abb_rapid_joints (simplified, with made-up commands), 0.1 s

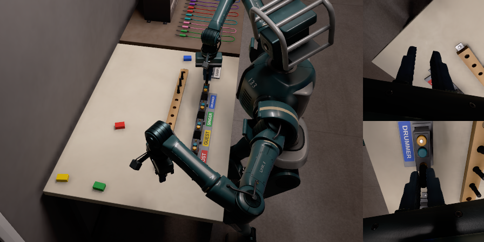R joints 141 42 -130 136 -64 65 155, 300 -164 996, 0 0 -100, 98 17 0, 11. L joints 111 80 -91 107 -81 107 -116, 382 410 1055, 1 0 -100, 58 -82 1, 23. Torso joints 367. Base. Camera 217 989 1995, 11 -65 -75, -98 -18 1
T_ROB_R: MoveAbsJ [141.4,41.9,-130.4,135.9,-63.5,65.2,154.6], v10, fine, tool0;
T_ROB_R: g_MoveTo 10.7;
T_ROB_L: MoveAbsJ [111.2,79.7,-91.2,107.2,-80.6,106.9,-115.9], v10, fine, tool0;
T_ROB_L: g_MoveTo 22.6;
Set_torso [367.4];
Set_base [0.0,0.0,0.0];

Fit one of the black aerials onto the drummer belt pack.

T_ROB_R: MoveAbsJ [137.7,43.6,-126.9,135.8,-65.5,67.8,126.2], v150, fine, tool0;
T_ROB_R: g_MoveTo 24.9;
Set_base [-0.1,0.0,0.0];
